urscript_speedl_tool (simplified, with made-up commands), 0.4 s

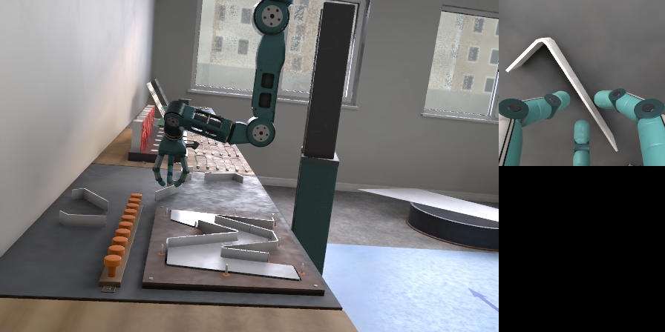R -224 376 1560, 0 100 0, 19 0 -98, 33, tips 0 -24 153, 22 13 152, -22 13 152. Base. Camera 422, 2 19 98, 99 -11 0

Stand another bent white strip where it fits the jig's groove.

speedl(in_tool([0.001, -0.001, 0.044, 0.00, 0.00, 0.01]), a=5)
rq_move(220)
set_thumb([0.000, 0.015, 0.000])
set_index([-0.006, -0.004, 0.000])
set_middle([0.010, -0.006, 0.000])
set_base([0.000, 0.000, 0.000])
